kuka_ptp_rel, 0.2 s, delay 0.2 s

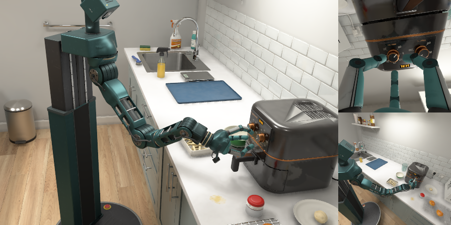R joints 13 44 84 23 -64 -78, 766 4 210, 74 67 1, -54 58 61, 43, tips 0 -30 152, 26 15 152, -26 15 152. Torso joints 615. Base. Camera 1004 -1179 878, -40 80 -44, 88 46 5

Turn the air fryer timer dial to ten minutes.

GRIP(43.2)
